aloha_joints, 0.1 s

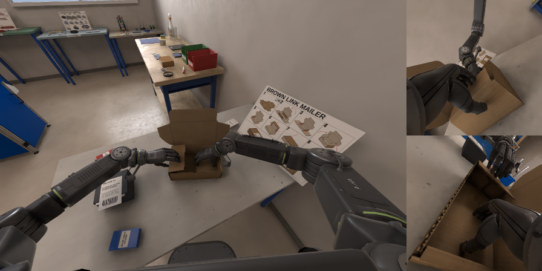R joints 59 36 -85 92 82 -44 -31, 478 -41 14, 0 1 -100, 19 98 1, 66, tips 12 0 104, 18 78 106, 3 79 105, -11 79 103, -23 79 90. L joints 33 51 -54 94 133 -47 -96, 461 109 75, 16 -58 -80, 1 81 -58, 54, tips 13 -7 104, 18 -76 105, 3 -72 105, -10 -72 102, -23 -73 92. Torso joints 739. Base. Camera 129 -5 609, 68 -5 -74, -7 -100 0
[0.575, 0.883, -0.948, 1.634, 2.315, -0.820, -1.677, 0.67, 0.013, -0.007, 0.104, 0.018, -0.076, 0.105, 0.003, -0.072, 0.105, -0.010, -0.072, 0.102, -0.023, -0.073, 0.092, 1.022, 0.621, -1.477, 1.601, 1.439, -0.763, -0.537, 0.81, 0.012, 0.000, 0.104, 0.018, 0.078, 0.106, 0.003, 0.079, 0.105, -0.011, 0.079, 0.103, -0.023, 0.079, 0.090, 0.739, 0.000, 0.000, 0.000]

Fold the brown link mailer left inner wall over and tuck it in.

[0.769, 0.894, -1.135, 1.690, 2.039, -0.796, -1.358, 0.57, 0.013, -0.012, 0.104, 0.018, -0.071, 0.105, 0.003, -0.067, 0.105, -0.010, -0.067, 0.102, -0.023, -0.069, 0.092, 1.016, 0.609, -1.487, 1.578, 1.432, -0.765, -0.542, 0.79, 0.012, 0.001, 0.104, 0.018, 0.078, 0.106, 0.003, 0.078, 0.105, -0.011, 0.079, 0.102, -0.023, 0.080, 0.090, 0.738, 0.000, 0.000, 0.000]
